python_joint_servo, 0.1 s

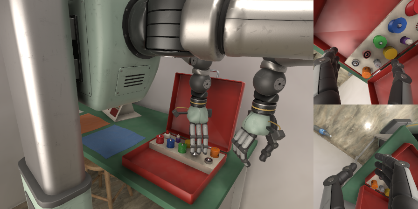R joints 88 78 -98 136 -84 -7 7, 339 -349 151, 0 0 -100, -77 64 0, 44, tips 0 -31 145, 23 30 146, 0 30 147, -23 30 146. L joints 95 -11 -110 97 -68 2 63, 366 -124 109, 0 0 -100, 71 71 0, 126, tips 0 74 145, 23 -74 146, 0 -74 147, -23 -74 146. Torso joints 772. Base. Camera -240 -490 481, 69 66 -31, 70 -72 2
right.servo_j([1.536, 1.369, -1.705, 2.372, -1.461, -0.130, 0.123])
right.gripper.move(0.044)
right.move_thumb(0.000, -0.031, 0.145)
right.move_index(0.023, 0.030, 0.146)
right.move_middle(0.000, 0.030, 0.147)
right.move_ring(-0.023, 0.030, 0.146)
left.servo_j([1.656, -0.196, -1.927, 1.689, -1.187, 0.036, 1.093])
left.gripper.move(0.126)
left.move_thumb(0.000, 0.074, 0.145)
left.move_index(0.023, -0.074, 0.146)
left.move_middle(0.000, -0.074, 0.147)
left.move_ring(-0.023, -0.074, 0.146)
torso.move(0.772)
base.move(0.000, 0.000, 0.000)

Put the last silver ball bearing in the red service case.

right.move_index(0.023, 0.030, 0.147)
right.move_ring(-0.023, 0.030, 0.147)
left.servo_j([1.650, -0.192, -1.921, 1.693, -1.196, 0.031, 1.137])
left.gripper.move(0.124)
left.move_thumb(0.000, 0.070, 0.145)
left.move_index(0.023, -0.069, 0.146)
left.move_middle(0.000, -0.070, 0.146)
left.move_ring(-0.023, -0.069, 0.146)
